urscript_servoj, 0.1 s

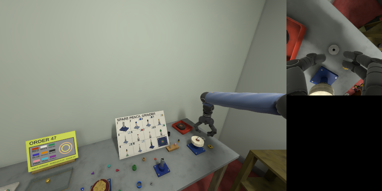R joints 103 22 -124 61 -72 21 -123, 984 -289 68, -1 -6 -100, -30 -95 6, 45, tips 0 -34 160, 15 33 160, -15 33 161. Torso joints 644. Base. Camera 148 22 700, 89 28 -35, 30 -95 -1
servoj([1.7942, 0.3888, -2.1711, 1.0716, -1.2568, 0.3749, -2.1552])
rq_move(180)
set_thumb([0.000, -0.034, 0.160])
set_index([0.015, 0.033, 0.160])
set_middle([-0.015, 0.033, 0.161])
set_torso([0.644])
set_base([0.000, 0.000, 0.0000])

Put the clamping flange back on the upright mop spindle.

servoj([1.7728, 0.3751, -2.1768, 1.0446, -1.2570, 0.3745, -2.1462])
rq_move(179)
set_thumb([0.000, -0.035, 0.160])
set_index([0.015, 0.032, 0.161])
set_middle([-0.015, 0.033, 0.160])
set_base([0.000, 0.000, 0.0006])
